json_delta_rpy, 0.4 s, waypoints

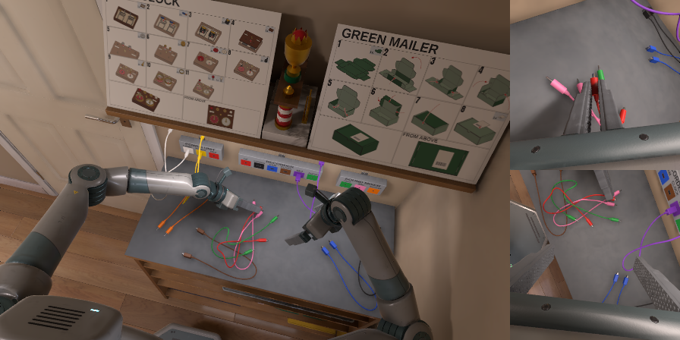R 524 -347 313, 16 28 -95, 86 -51 0, 128. L 657 -181 67, 16 -74 -66, -53 -62 57, 11. Base. Camera 81 -250 1285, 52 8 -85, 21 -98 4

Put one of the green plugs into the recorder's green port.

{"right": {"position": {"x": 7.0, "y": 5.6, "z": -10.0}, "rotation": {"roll": 0.4, "pitch": -1.1, "yaw": -3.6}, "grip": 0.69}, "left": {"position": {"x": 0.8, "y": 0.4, "z": -0.6}, "rotation": {"roll": 0.2, "pitch": 0.0, "yaw": 0.0}, "grip": 0.00}, "base": {"forward": -0.3, "left": 0.0, "turn_left": 0.0}}
